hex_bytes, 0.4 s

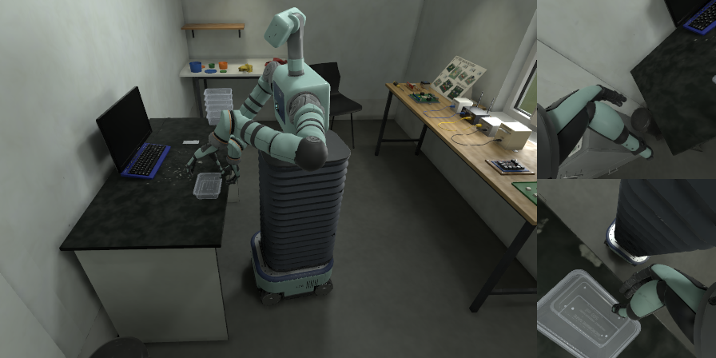R -205 822 1171, -75 67 -2, 67 75 3, 22, tips 13 22 105, 18 56 105, 3 56 105. L -214 578 872, 0 100 1, 98 0 20, 81, tips 13 10 103, 18 -89 104, 3 -90 105. Base. Camera 881, 0 57 82, 100 0 0

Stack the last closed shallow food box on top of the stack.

8027FE95C800800800B96800800800800800800800800800800800800800800800000800800800800800800800800800800800800
